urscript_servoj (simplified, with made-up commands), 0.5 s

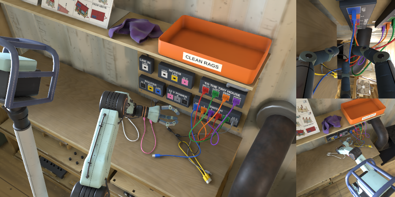R joints -19 51 87 89 -80 0, 617 -33 129, 43 -89 -17, -46 -37 81, 32, tips 0 -24 147, 21 12 147, -21 12 147. Torso joints 283. Base. Camera -358 -457 1298, 61 37 -70, 52 -86 0
servoj([-0.3364, 0.8937, 1.5223, 1.5486, -1.4000, -0.0040])
rq_move(198)
set_thumb([0.000, -0.024, 0.147])
set_index([0.021, 0.012, 0.147])
set_middle([-0.021, 0.012, 0.147])
set_torso([0.283])
set_base([0.000, 0.000, 0.0000])

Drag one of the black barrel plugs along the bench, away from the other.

servoj([-0.3300, 0.9553, 1.1598, 1.9986, -1.4500, -0.0088])
